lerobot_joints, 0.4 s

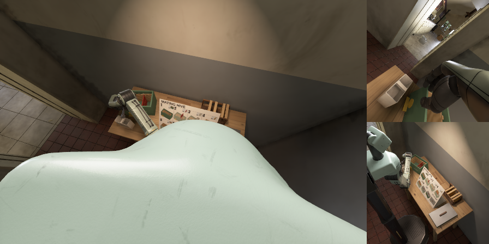R joints -53 19 91 18 -70 -40, 406 540 212, 19 9 -98, 0 100 9, 26, tips 19 34 149, 31 79 150, 8 79 150, -14 49 80. Torso joints 809. Base. Camera 87 15 966, 39 10 -91, 25 -97 0
{"j1.pos": -52.8, "j2.pos": 18.5, "j3.pos": 91.2, "j4.pos": 17.7, "j5.pos": -70.1, "j6.pos": -40.4, "grip.pos": 23, "thumb_x.pos": 18.8, "thumb_y.pos": 33.7, "thumb_z.pos": 148.6, "index_x.pos": 31.0, "index_y.pos": 79.0, "index_z.pos": 150.3, "middle_x.pos": 8.4, "middle_y.pos": 78.7, "middle_z.pos": 149.7, "ring_x.pos": -13.8, "ring_y.pos": 48.5, "ring_z.pos": 79.6, "t1.pos": 809.1, "forward.pos": 0.0, "left.pos": 0.0, "turn_left.pos": 0.0}

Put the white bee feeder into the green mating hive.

{"j1.pos": -63.3, "j2.pos": 14.4, "j3.pos": 89.2, "j4.pos": 3.9, "j5.pos": -59.2, "j6.pos": -26.6, "grip.pos": 23, "thumb_x.pos": 19.0, "thumb_y.pos": 34.1, "thumb_z.pos": 148.7, "index_x.pos": 31.0, "index_y.pos": 78.5, "index_z.pos": 150.3, "middle_x.pos": 8.4, "middle_y.pos": 78.2, "middle_z.pos": 149.6, "ring_x.pos": -13.7, "ring_y.pos": 48.5, "ring_z.pos": 79.7, "t1.pos": 809.1, "forward.pos": 0.0, "left.pos": 0.0, "turn_left.pos": 0.0}
